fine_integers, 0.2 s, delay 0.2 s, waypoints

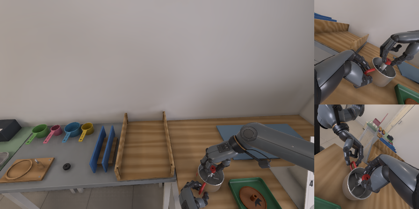R 481 -185 93, 0 0 -100, -8 100 0, 17, tips 16 30 123, 25 62 124, 6 65 124, -13 41 60. L 415 -137 44, 57 -65 -50, -75 -66 1, 18, tips 17 -30 123, 25 -64 125, 6 -64 124, -13 -40 67. Base. Camera 137 9 650, 81 8 -59, 10 -99 0
48143,-18461,9278,1277,-31385,21,1652,1630,3034,12296,2488,6203,12401,560,6469,12443,-1327,4057,6034,41479,-13691,4410,22014,-9842,12641,1818,1702,-2964,12321,2509,-6442,12456,560,-6422,12430,-1309,-4017,6712,0,0,0

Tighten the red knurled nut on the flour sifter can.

48191,-18408,9263,-6155,-30866,-60,139,2179,6540,10654,2390,4513,11731,560,4516,11496,-1326,4107,5774,41489,-13633,4447,22019,-9838,12643,1819,1679,-2901,12370,2548,-6466,12497,560,-6423,12480,-1311,-3933,6670,1,-7,-2
